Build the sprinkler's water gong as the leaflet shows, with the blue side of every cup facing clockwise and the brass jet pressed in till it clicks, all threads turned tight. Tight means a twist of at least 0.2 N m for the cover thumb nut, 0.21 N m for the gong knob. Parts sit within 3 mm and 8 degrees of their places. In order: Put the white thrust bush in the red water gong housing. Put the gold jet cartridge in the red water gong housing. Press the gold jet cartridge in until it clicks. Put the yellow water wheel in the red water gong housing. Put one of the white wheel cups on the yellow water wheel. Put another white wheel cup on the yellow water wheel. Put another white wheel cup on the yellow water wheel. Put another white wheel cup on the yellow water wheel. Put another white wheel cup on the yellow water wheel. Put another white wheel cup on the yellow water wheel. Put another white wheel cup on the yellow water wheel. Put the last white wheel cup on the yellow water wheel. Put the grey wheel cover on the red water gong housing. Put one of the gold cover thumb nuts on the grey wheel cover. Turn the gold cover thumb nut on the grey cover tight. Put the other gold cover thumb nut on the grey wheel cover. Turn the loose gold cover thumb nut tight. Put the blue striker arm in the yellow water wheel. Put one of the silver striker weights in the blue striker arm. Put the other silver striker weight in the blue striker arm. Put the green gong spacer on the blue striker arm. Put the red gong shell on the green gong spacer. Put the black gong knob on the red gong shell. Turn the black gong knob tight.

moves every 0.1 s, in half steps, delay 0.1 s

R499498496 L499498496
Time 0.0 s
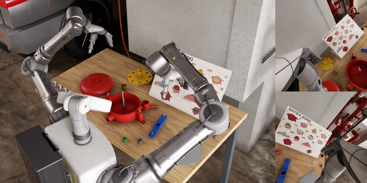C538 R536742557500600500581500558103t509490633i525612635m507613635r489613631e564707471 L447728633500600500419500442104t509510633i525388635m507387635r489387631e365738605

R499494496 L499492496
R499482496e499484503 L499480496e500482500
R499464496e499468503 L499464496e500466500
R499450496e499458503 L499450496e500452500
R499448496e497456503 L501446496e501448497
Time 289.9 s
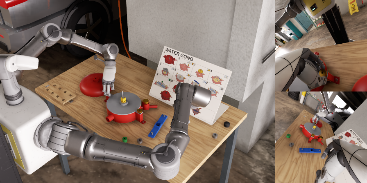C538 R545772543499600500457499590024t515523622i517578624m507547580r489544572e519732444 L452796627500600500499500600022t515469634i526430635m506430635r489453560e382708635

L494498503500388498500t499505500i500494500m500494500r500501502
L494496499500384496500t499508500i500492500m500493500r500502505e417456518
L496496496500384496500t499506500i500494500r500501506
L496498496500384498500i500498500m501498500r500501506
L498498496500384498500m501499500r500501505
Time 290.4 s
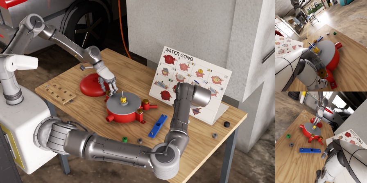C538 R544772543500600500457499590024t515523622i517578624m507547580r489544572e519732444 L451796627499600500413500550037t514476634i526422635m506423636r489455566e362697640

L500496496500384498500r500502504
L500496498502384498500
L500496500502384498500e556472471
L500498500502384500500e546520494
L494502499502384502500e543560510
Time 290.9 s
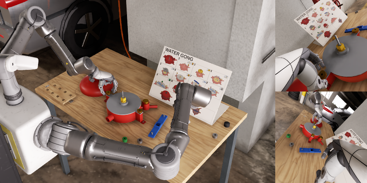C538 R545772543499600500457499590024t515523622i517578624m507547580r489544572e519732445 L452795626502600499416501446038t514476634i526422635m507422636r489457571e367683633

L492504499502384504500e566554496
L496502496502384504500e592528470
L500498496502384502500
L500498498502388502500e588512454
L498498500502424502500
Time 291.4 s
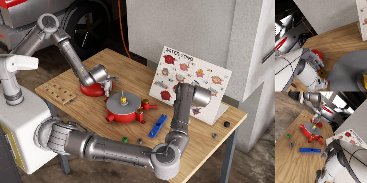C538 R545773543499600500457500590024t515523622i517578624m507547580r489544572e519732445 L452796626501600499508499400038t514476634i526422635m507422636r489457571e383693630

L498498498502470502500
L498498498500494502500
L498498500
L498498500
Lt500499500m500502500
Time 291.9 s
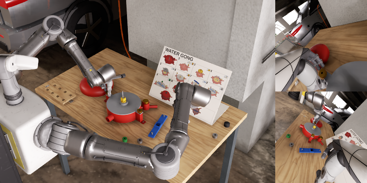C538 R544772543500600500457500590024t515523622i517578624m507547580r489544572e519732445 L452796626500600500531500405038t514476634i526422635m507422636r489457571e391693625

Lt501496500i500504500m500505500
Lt501495500m500505500
Lt501496500i500505500m500506500
Lt501496500i500504500m500506500
Li500504500m500506500
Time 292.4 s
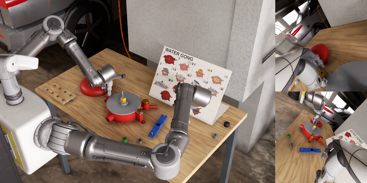C538 R544772543500600500457499590024t515523622i517578624m507547580r489544572e519732445 L452796626500600500531500405027t515471634i526427635m507429636r489457571e391693625

Lt501497500i500505500m500501499
Lt501497500i500505500m500500499
Lt501496500i500505500
Lt500498499i499501499m500503499
Lt501490497i498505498m499508497r500499498
Lt501482494i498509497m499511496r500500497
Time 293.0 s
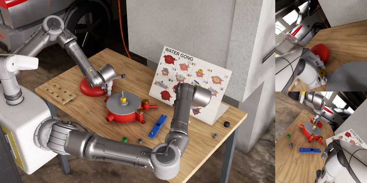C538 R544772543499600500457499590024t515523622i517578624m507547580r489544572e519732445 L452796626500600500531500405021t515468634i526432635m507430635r489457571e391693625

L498498498500502500500t501482494r500500497
L498498498500536500500t501482494i499510497m500510496r500500497
L498498498500580500500t501482495r500500497
L496498498500602498500t501481494m500511496r500500497e429492539
L494498499500608498500t501480494i498510497r500499497
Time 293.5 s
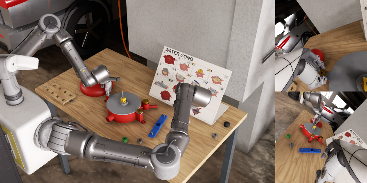C538 R544772543499600500457499590024t515523622i517578624m507547580r489544572e519732445 L452796626499600500493500400018t516467634i526433635m507431635r489457566e386693628

L496498498498608500500t501480494r500499497e409504542
L496498498498608500500t501480493r500499497
L496498500498606498500t501480493r500499498e414508530
L494498503498606498500t501480493r500499498
L496498502498608498500t501480493r500498499
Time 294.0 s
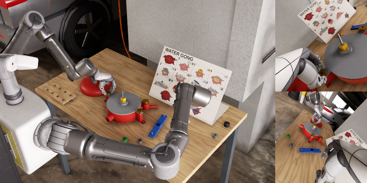C538 R544772543499600500457499590024t515523622i517578624m507547580r489544572e519732445 L451796626499600501411499453018t516467634i526433635m507432635r489455561e363692638

L496500502498608498500t501480493i498511496
L498498504498608498500t501480493
L500498504498606500500t500480493e558486481
L502496504498606500500t500480494i498510497e561520490
L500496504498606500500t501479493e555556503
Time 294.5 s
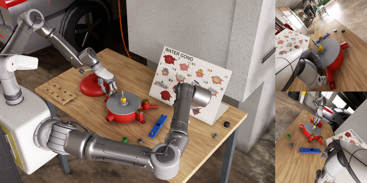C538 R544772543500600500457499590024t515523622i517578624m507547580r489544572e519732445 L451796626501600501414500551018t516467634i526434635m507433635r489453560e363689636

L500498504498608502500t500479493m500509496e551586509
L502498504500608502500t500479493e559598505
L502498502500606502500t500479493
L502498500500602502500t500480493
L502498498500568502500t500481493i498511496m499511495
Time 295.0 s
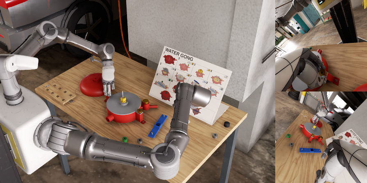C538 R544772543500600500457500590024t515523622i517578624m507547580r489544572e519732444 L451796627501600500498500600018t516466634i526433635m507431635r489453560e377706637

L502498498500526502500t500481493
Lt500480493
L500496498500500500500t500480493m500510496
Lt500483495i499509497m500508497
L500498498500496500500t500493498i499504499m500504499
